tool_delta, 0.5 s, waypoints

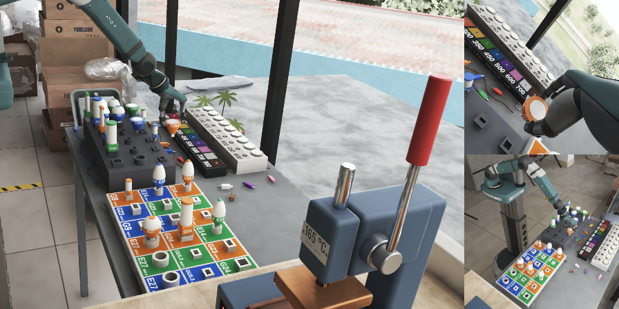R -140 579 1453, 0 100 0, 84 0 54, 31, tips 15 15 124, 15 76 125, 7 45 63. Base. Camera 787, 4 42 90, 100 -10 0

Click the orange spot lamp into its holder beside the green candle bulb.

R500500500500500500485t500516498i501485498m500500500 B566500498
